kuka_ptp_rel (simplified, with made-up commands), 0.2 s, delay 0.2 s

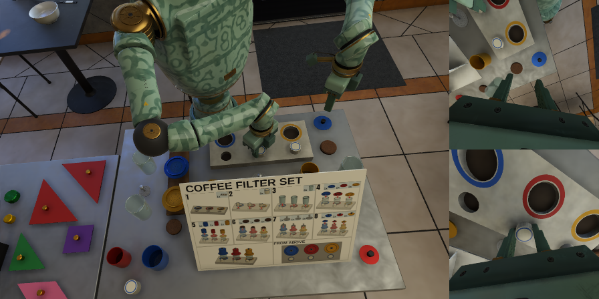R joints 77 35 -92 107 102 -99 102, 422 -136 45, 0 0 -100, -2 100 0, 34. L joints 95 16 -87 78 127 -114 111, 522 60 197, -1 0 -100, -19 98 0, 47. Torso joints 369. Base. Camera 730 -496 838, -43 30 -85, 69 72 -9

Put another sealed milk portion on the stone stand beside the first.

R: PTP_REL {A1 -0.07, A2 -0.04, A3 0.01, A4 -0.15, A5 -0.07, A6 0.06, A7 -0.12}
R: GRIP(46.6)
